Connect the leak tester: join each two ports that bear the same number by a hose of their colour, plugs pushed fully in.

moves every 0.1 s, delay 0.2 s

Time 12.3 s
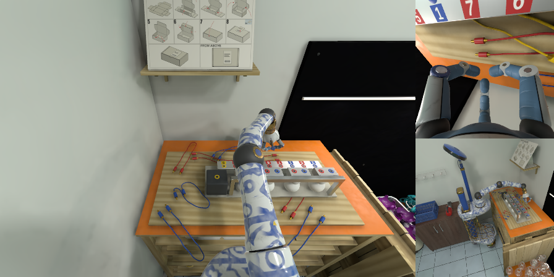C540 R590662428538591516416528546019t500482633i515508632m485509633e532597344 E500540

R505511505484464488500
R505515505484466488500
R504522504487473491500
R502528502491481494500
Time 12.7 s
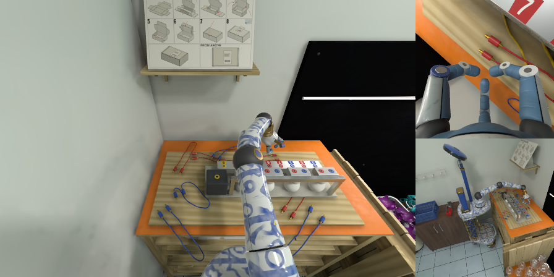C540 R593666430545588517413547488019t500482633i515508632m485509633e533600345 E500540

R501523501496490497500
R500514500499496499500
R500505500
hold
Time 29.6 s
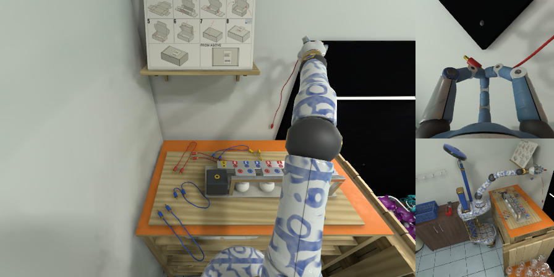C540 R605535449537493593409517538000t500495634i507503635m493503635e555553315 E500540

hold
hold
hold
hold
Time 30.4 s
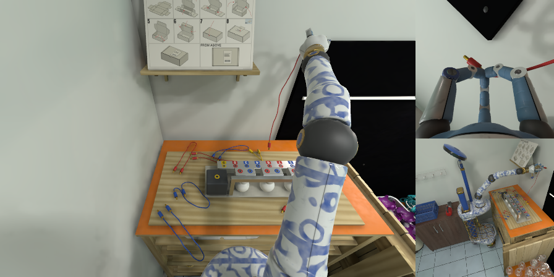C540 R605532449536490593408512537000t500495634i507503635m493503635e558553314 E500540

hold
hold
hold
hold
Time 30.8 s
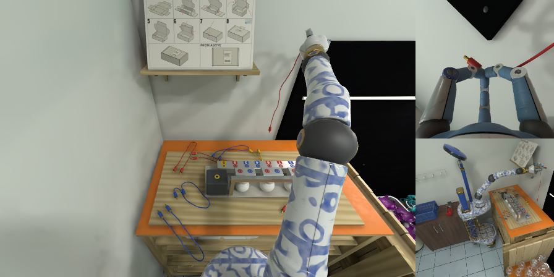C540 R605532449536490593408512537000t500495634i507503635m493503635e558553314 E500540

hold
hold
hold
hold
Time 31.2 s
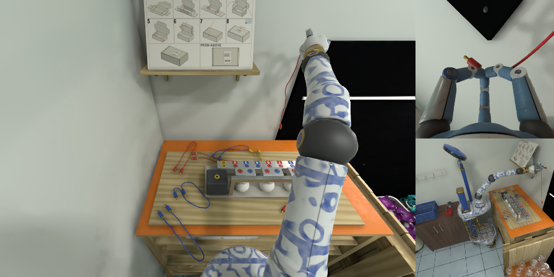C540 R605532449536490593408512537000t500495634i507503635m493503635e558553314 E500540

hold
hold
hold
hold
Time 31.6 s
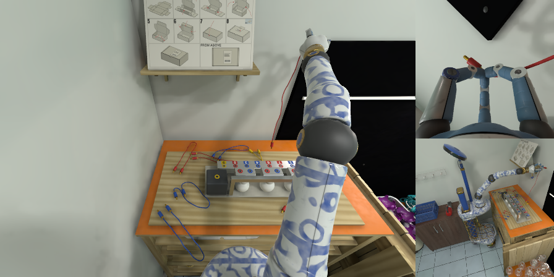C540 R605532449536490593408512537000t500495634i507503635m493503635e558553314 E500540

hold
hold
hold
hold
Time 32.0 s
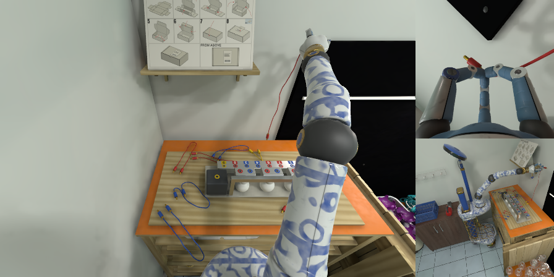C540 R605532449536490593408512537000t500495634i507503635m493503635e558553314 E500540

hold
hold
hold
hold
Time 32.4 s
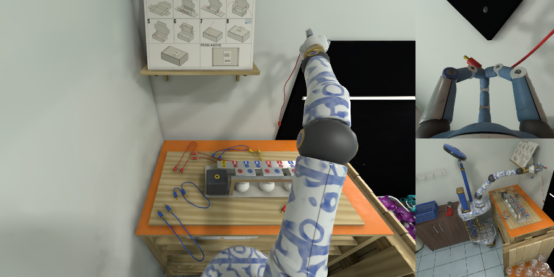C540 R605532449536490593408512537000t500495634i507503635m493503635e558553314 E500540

hold
hold
hold
hold
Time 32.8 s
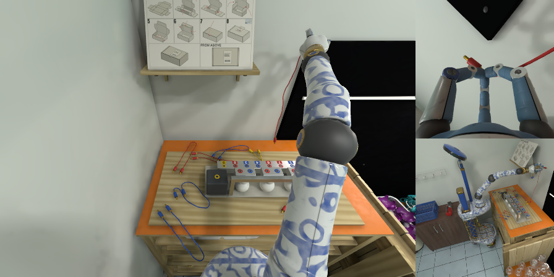C540 R605532449536490593408512537000t500495634i507503635m493503635e558553314 E500540

hold
hold
hold
hold
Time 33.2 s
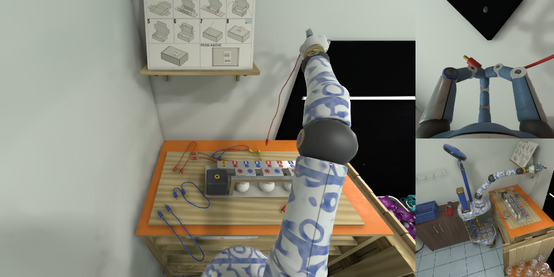C540 R605532449536490593408512537000t500495634i507503635m493503635e558553314 E500540

hold
hold
hold
hold
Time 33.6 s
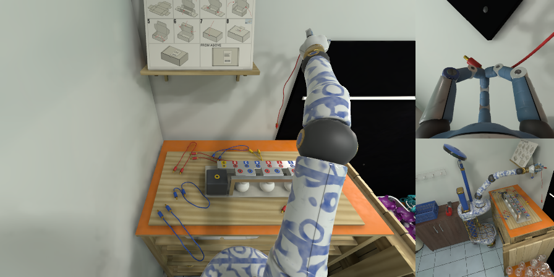C540 R605532449536490593408512537000t500495634i507503635m493503635e558553314 E500540

hold
hold
hold
hold
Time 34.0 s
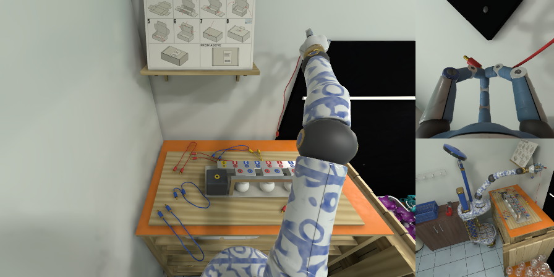C540 R605532449536490593408512537000t500495634i507503635m493503635e558553314 E500540

hold
hold
hold
hold
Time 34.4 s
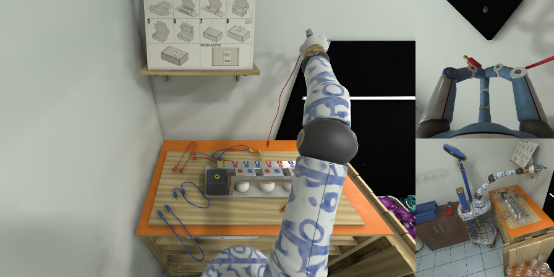C540 R605532449536490593408512537000t500495634i507503635m493503635e558553314 E500540

hold
hold
hold
hold
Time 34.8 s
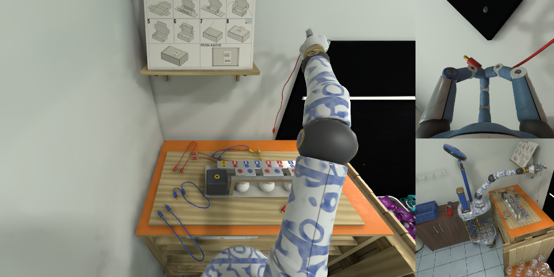C540 R605532449536490593408512537000t500495634i507503635m493503635e558553314 E500540

hold
hold
hold
hold
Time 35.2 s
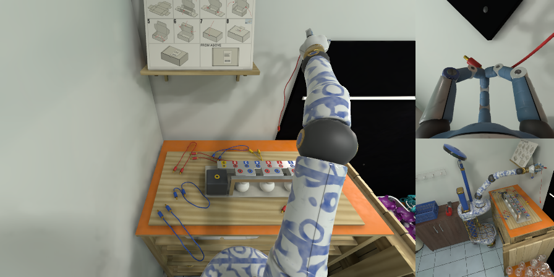C540 R605532449536490593408512537000t500495634i507503635m493503635e558553314 E500540

hold
hold
hold
hold
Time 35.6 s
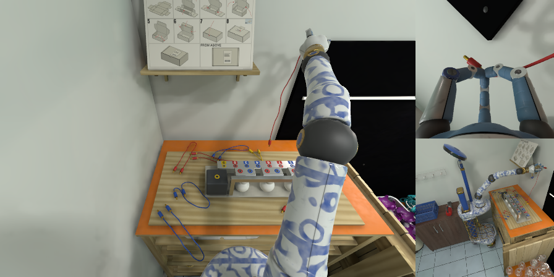C540 R605532449536490593408512537000t500495634i507503635m493503635e558553314 E500540

hold
hold
hold
hold
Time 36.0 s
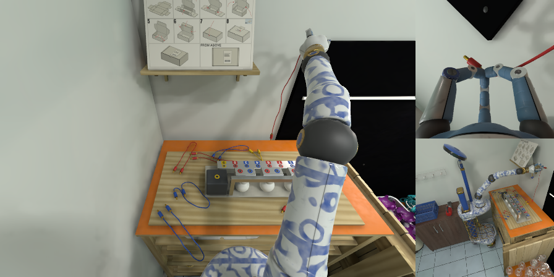C540 R605532449536490593408512537000t500495634i507503635m493503635e558553314 E500540

hold
hold
hold
hold
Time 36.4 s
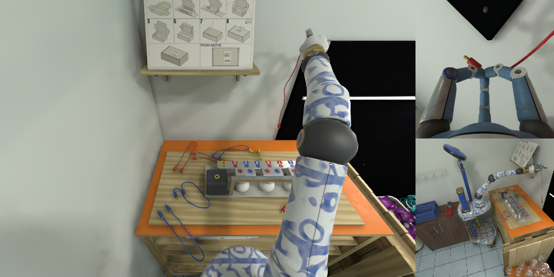C540 R605532449536490593408512537000t500495634i507503635m493503635e558553314 E500540

hold
hold
hold
hold
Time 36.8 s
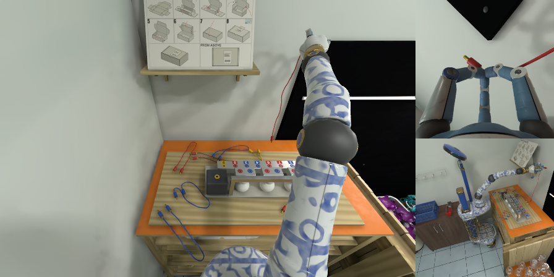C540 R605532449536490593408512537000t500495634i507503635m493503635e558553314 E500540

hold
hold
hold
hold
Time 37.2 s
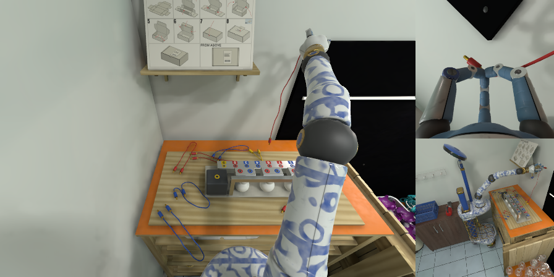C540 R605532449536490593408512537000t500495634i507503635m493503635e558553314 E500540

hold
hold
hold
hold
